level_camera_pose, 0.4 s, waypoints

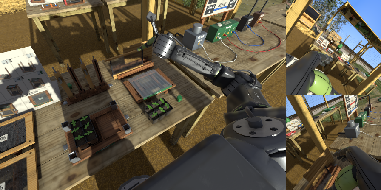R 25 336 597, -58 58 57, 70 -1 72, 96, tips 15 -11 123, 21 104 125, 4 104 125, -13 105 122, -28 103 103. L -503 86 172, 62 14 78, 76 17 -63, 96, tips 15 12 123, 21 -106 124, 4 -106 125, -13 -107 122, -28 -104 102. Base. Head -31 51. Camera 606, 0 77 64, 100 -1 0
R506584399442558557570499572096t500500500i500500500m500500500r500500500l500500500 L374521293562514578576517437096t500500500i500500500m500500500r500500500l500500500 B500500500 E500500

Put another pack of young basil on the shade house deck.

R508585400441558557569500572096i500499501r500499500l500499500 L376521294562514578576517437096 B503430500 E501500
